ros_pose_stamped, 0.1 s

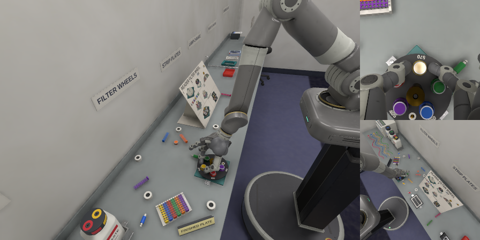R 546 246 48, 40 31 -86, 59 -81 -1, 31, tips 0 -28 176, 30 109 168, 0 26 178, -30 109 169. Camera 431 757 744, 30 -72 -62, -95 -31 -9
pose: {position: {x: 0.5460, y: 0.2457, z: 0.0482}, orientation: {x: -0.919, y: -0.297, z: -0.246, w: 0.088}}
gripper: {position: 0.0309}
thumb: {thumb_x: 0.0000, thumb_y: -0.0280, thumb_z: 0.1760}
index: {index_x: 0.0303, index_y: 0.1088, index_z: 0.1685}
middle: {middle_x: 0.0000, middle_y: 0.0262, middle_z: 0.1784}
ring: {ring_x: -0.0303, ring_y: 0.1089, ring_z: 0.1686}

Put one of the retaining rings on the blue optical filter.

pose: {position: {x: 0.5460, y: 0.2457, z: 0.0484}, orientation: {x: -0.919, y: -0.297, z: -0.246, w: 0.088}}
gripper: {position: 0.0320}
thumb: {thumb_x: 0.0000, thumb_y: -0.0284, thumb_z: 0.1759}
index: {index_x: 0.0303, index_y: 0.1210, index_z: 0.1598}
middle: {middle_x: 0.0000, middle_y: 0.0268, middle_z: 0.1784}
ring: {ring_x: -0.0303, ring_y: 0.1209, ring_z: 0.1603}
